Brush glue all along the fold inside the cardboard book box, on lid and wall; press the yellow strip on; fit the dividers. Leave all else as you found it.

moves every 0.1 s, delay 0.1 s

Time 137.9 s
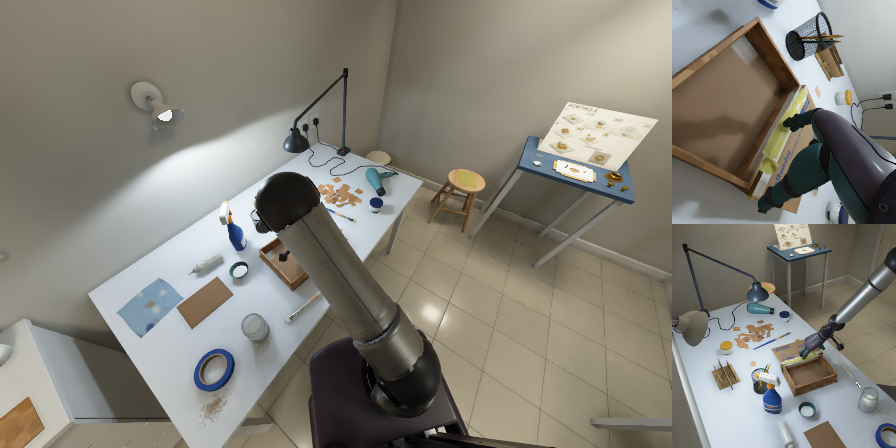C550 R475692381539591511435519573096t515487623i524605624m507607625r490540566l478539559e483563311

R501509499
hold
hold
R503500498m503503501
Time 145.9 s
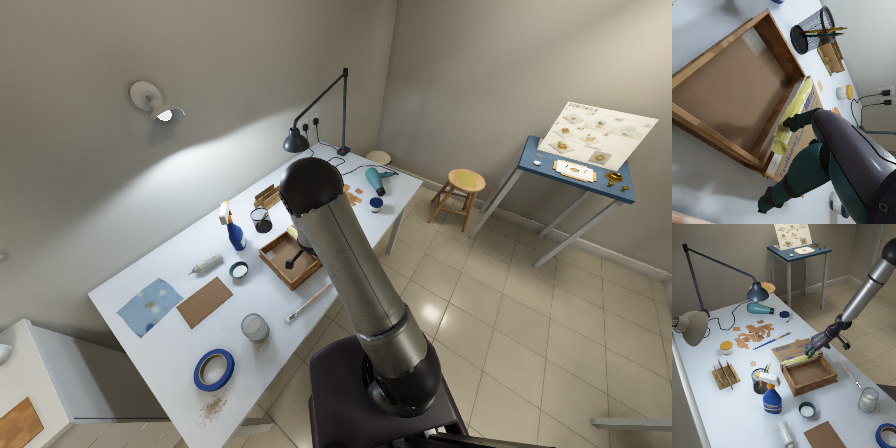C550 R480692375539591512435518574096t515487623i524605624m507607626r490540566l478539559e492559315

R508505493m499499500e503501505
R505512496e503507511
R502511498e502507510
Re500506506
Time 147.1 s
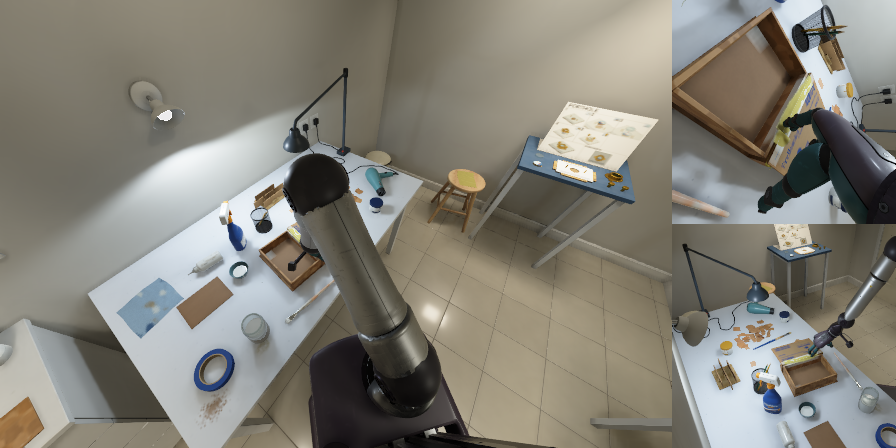C550 R483692372539591511435519574096t515487623i524605624m508607625r490540566l478539559e494557315

R502512498m499499500
hold
hold
R503504498m502502501
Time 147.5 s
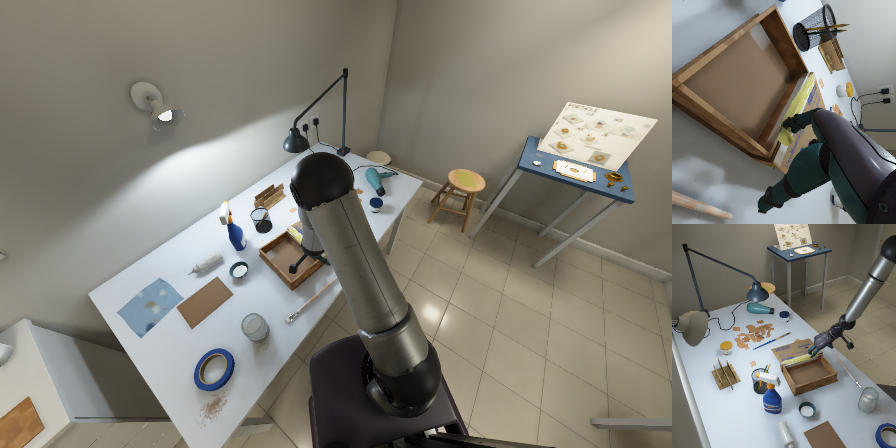C550 R483693372539591513435517574096t515487623i524605624m504605625r490540566l478539559e496558318

R503497498m503502501
R503491498
R502490499m503502501
Rm501500500
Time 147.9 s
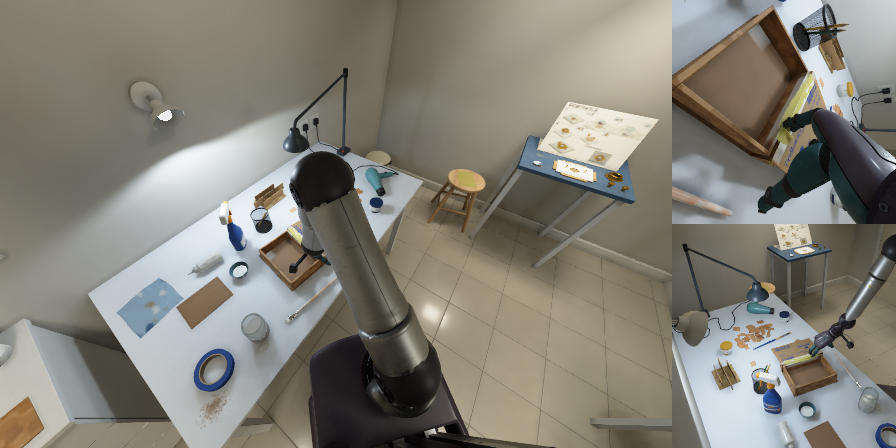C550 R484692372539591512435518574096t515487623i524605624m507607626r490540566l478539559e496557316

Rm499499500
hold
hold
R501499499
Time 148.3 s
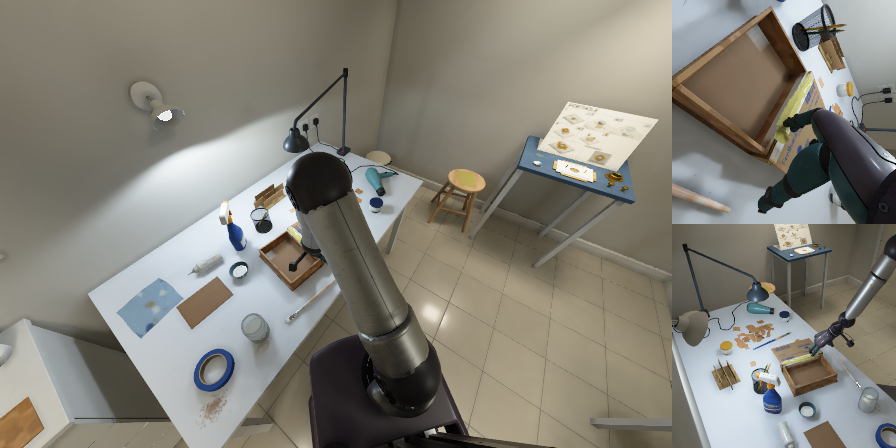C550 R484691372539591511435519574096t515487623i524605624m507606626r490540566l478539559e495556314

R503500498e500500500
R506500496e503499502
R507505496e505502506
R505511497e505507512
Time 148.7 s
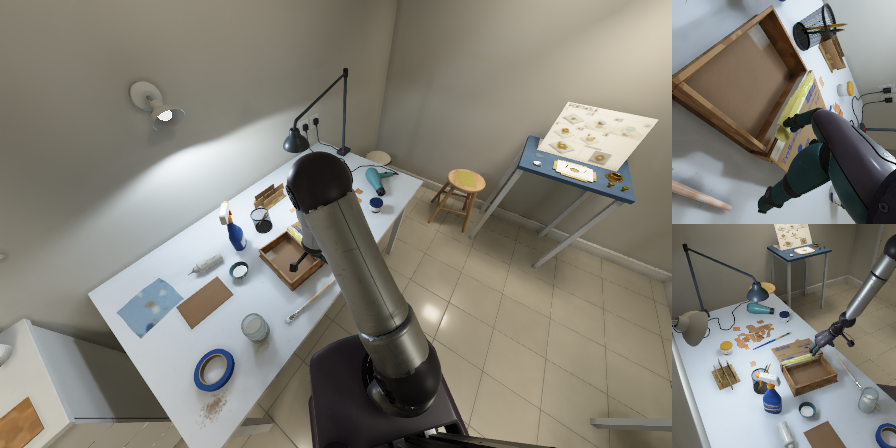C550 R485691371540591511435519574096t515487623i524605624m506606626r490540566l478539559e495556314

R503513498e503509512
Re501506508
R502506498
Rm502502500
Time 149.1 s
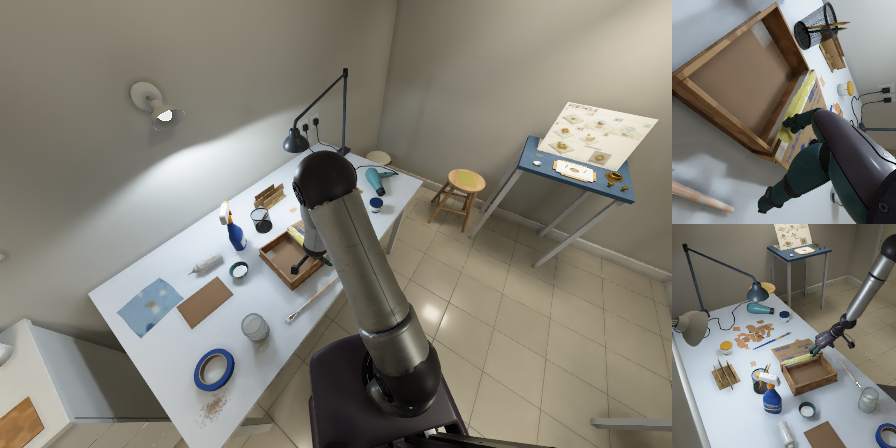C550 R485693371539591513435517574096t515487623i524605624m505604625r490540566l478539559e497558318

R503501498m503503500
R503493498
R504490497m503504500
R505492495
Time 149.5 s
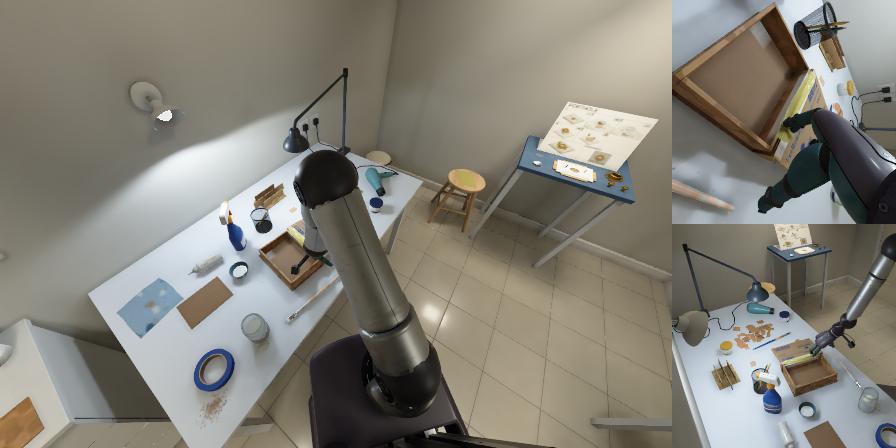C550 R485692371539591512435518574096t515487623i524606624m507607625r490540566l478539559e497557317

R506500494m499500500
R505509496m499498500
R503512498
R501509499
